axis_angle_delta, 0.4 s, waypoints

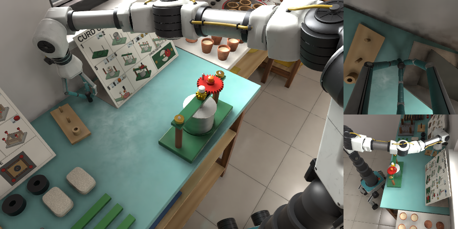R 593 -602 852, -13 -17 -98, -87 -45 19, 17, tips 0 -14 198, 13 8 199, -13 8 199. Base. Camera 419 153 1556, -13 -63 -76, -98 21 0

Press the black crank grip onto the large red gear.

position: -0.8 5.9 6.7; gripper: 0.2; thumb: 0.0 1.7 -0.6; index: -2.4 -1.4 -1.1; middle: 2.4 -1.4 -1.1
